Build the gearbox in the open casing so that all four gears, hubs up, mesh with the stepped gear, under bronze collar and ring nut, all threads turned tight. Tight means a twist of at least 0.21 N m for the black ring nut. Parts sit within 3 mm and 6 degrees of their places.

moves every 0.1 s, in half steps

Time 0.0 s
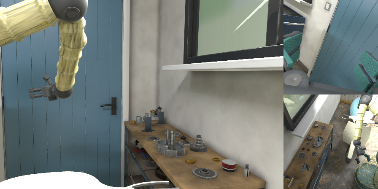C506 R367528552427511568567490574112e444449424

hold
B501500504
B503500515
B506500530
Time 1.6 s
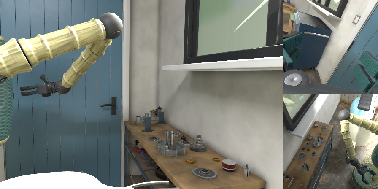C506 R333529584404511524523490597112e463450509

R502498497
hold
hold
hold
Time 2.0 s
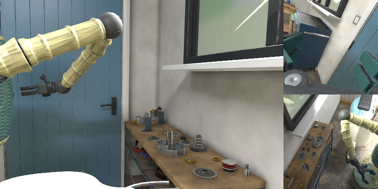C506 R334528583404511524523490597112e463449509

R517502497497504501460
R538504494496510499460
R567508490493518500460
R589512486490524500460
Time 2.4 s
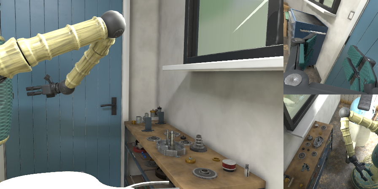C506 R345530582406512533532494594065e468450500

R601514483487528501474
R605516484486530500500
R605516484486530500500
R605516487487530498500e520492400
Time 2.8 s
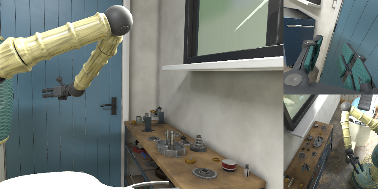C506 R365533579415516550551502586044e476451477

R605516487487530498500e512488404
R607516485486530500500
R607514485486530500500
R608514486487530498500
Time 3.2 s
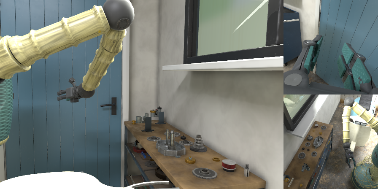C506 R389536575428522566569511572044e478449456

R608516486487530498500
R608516486486530500500
R608516486486530500500
R609514485486532500500
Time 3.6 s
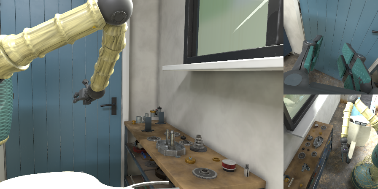C506 R413540572444529578583517553044e478448439

R609514485487532498500
R609516485487530498500
R608516486486530500500e489494456
R607514488486530500500
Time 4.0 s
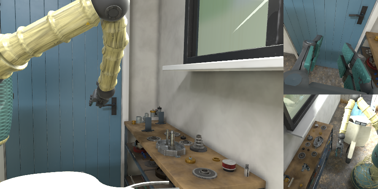C506 R440544568465538586593522528044e476448426

R608514486487530498500
R609516485487532498500
R612516484486532500500
R610516483486530500500
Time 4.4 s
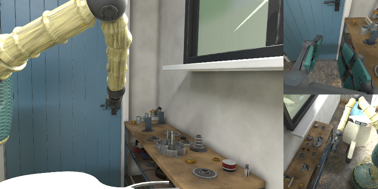C506 R464547564485546587597524504044e474450417

R600512488487528498500
R590510488487526498500
R596512483488528499500
R607512481488530499500
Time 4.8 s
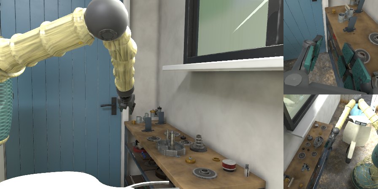C506 R484551560502555584596523482044e476466405

R614514481487532498500
R608512486487530498500
R607514485486530500500
R607512485486532500500
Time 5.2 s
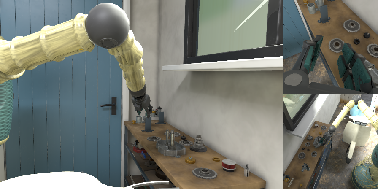C506 R509554556520563575589520459044e477471404

R610516483487532498500
R610518483487530498500
R607516485487530498500
R605512487487532498500
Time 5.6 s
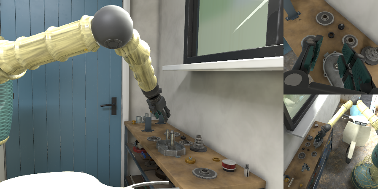C506 R533558552536570562577515438044e479470410

R607514485487532498500
R608516484486530500500
R608518484486530500500
R607518485485532497500
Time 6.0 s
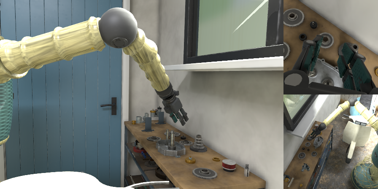C506 R554561548546575547563510423044e482469421

R604518486485530497500
R598516487487528498500
R577520489489524498500
R549520495494516498500
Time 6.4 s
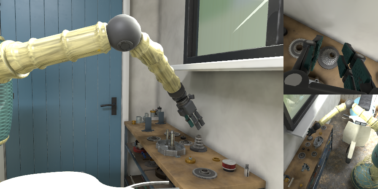C506 R576567544555579528544501410044e485470435

R524514500497508498500
hold
R499498504
hold
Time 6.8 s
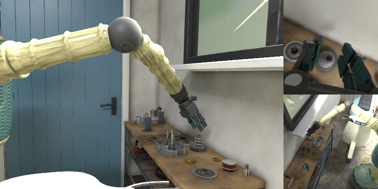C506 R578568544556578526542500409044e485471439

hold
hold
hold
R496496502
R497496505
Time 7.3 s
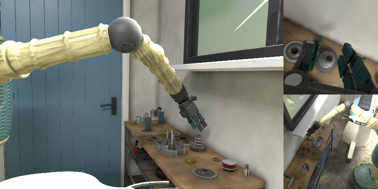C506 R578568545556578527543500410044e485471439

R498498503
hold
hold
R501508498
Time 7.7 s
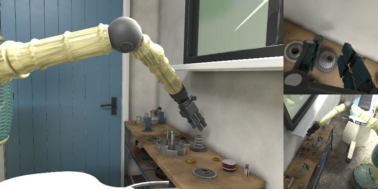C506 R578568545556578527543500410044e485471439

R505520496
R508528496
R509530494
R505528496
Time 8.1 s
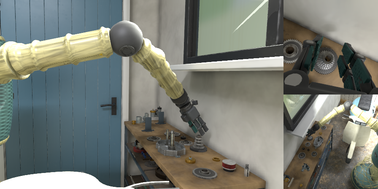C506 R580574544556578526543500409044e486474440

R501524498
R498512499
hold
hold
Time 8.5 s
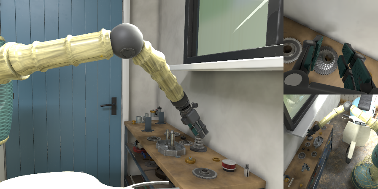C506 R580577543556578527543500410044e487475441

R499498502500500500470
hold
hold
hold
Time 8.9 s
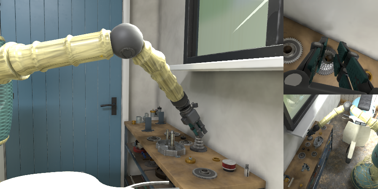C506 R580577544556578527543500410024e487475441

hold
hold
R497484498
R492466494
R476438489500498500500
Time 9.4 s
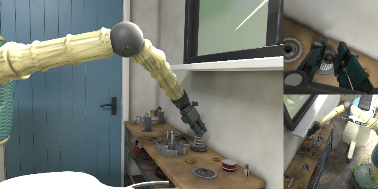C506 R579573543556579526543500410025e486474439

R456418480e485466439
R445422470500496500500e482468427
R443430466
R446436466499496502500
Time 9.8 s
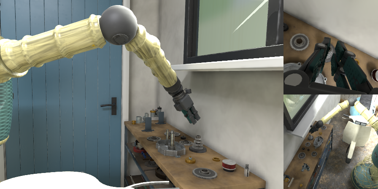C506 R568556536556578528545500411014e482466425

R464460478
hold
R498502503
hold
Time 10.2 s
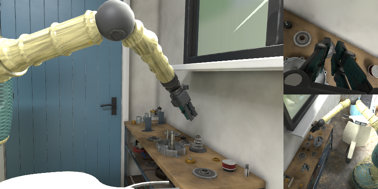C506 R565553535555579528546500411014e480464419

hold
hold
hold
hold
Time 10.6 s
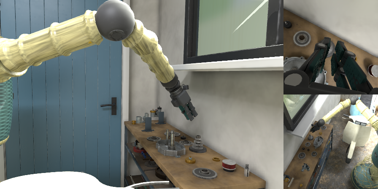C506 R565553534555579528546500411014e480464419

R510508507500502500530
R523518513
R540532522500504500500
R551544528500506500500
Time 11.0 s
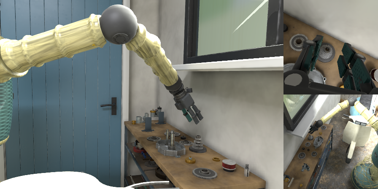C506 R570557537555579527544500410044e482466425

R547558527
R537564520501504498500
R521554512
R507536504
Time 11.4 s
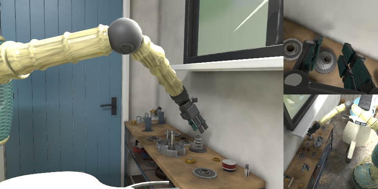C506 R578570541556579526542500409044e485472436

R499516502
R497502501
hold
hold
hold
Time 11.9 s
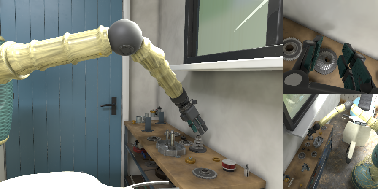C506 R578572542556578526542500409044e486473437

hold
R498498499
R499498497
hold
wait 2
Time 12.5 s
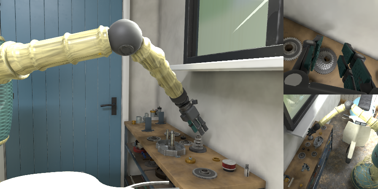C506 R578572541556578526542500409044e486473437

R499508502
R499516502
R497520501
R497520501
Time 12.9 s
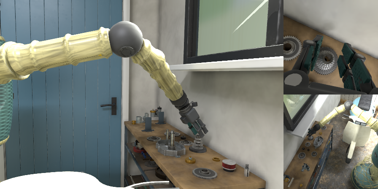C506 R578576541556578526541500409044e486474438

hold
hold
hold
R499498502500500500470
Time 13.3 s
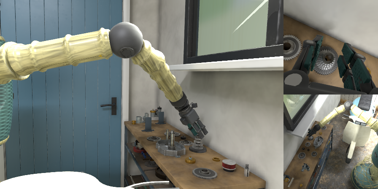C506 R578576541556578526541500409044e486475438

hold
hold
hold
hold
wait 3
